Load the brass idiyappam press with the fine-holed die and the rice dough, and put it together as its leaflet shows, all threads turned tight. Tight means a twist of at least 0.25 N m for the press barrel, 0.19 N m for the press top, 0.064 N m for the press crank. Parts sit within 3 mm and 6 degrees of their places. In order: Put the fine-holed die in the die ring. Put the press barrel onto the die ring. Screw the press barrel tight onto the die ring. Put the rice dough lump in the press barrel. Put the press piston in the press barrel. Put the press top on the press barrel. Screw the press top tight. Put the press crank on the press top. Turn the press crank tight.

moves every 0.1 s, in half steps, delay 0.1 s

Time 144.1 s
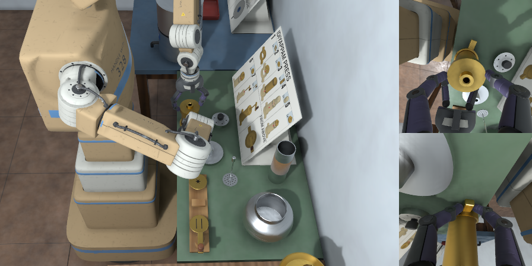C554 R503801463495585552401500490017t500487645i500521647e501709382 L502776477499600500595501531067t500543646i500460647e497676523

R500460473499498498500t500471501i500529498 L498456504497502500500t500507500i500493500
R502456452495490493500t500471501i500529498 L499464526482510498500t500504500i500496500
R505458435493480487500i500517499 L499488550465520496500t500500501
R508460418490470483500i500504500 L498526573448528493500t500499500
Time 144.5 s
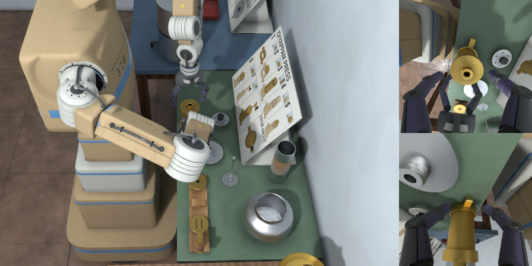C554 R504793454496587550401504485075t500456646i500547646e499700372 L502769479500600491597502525082t500550646i500452647e500672538

R509464405486462480500 L494562581440532491500t500499500
R508468398483460480500 L492578567449526490500
R507468397484460482500 L494580546464516491500
R507468389484456482500e457468447 L497570527481508494500
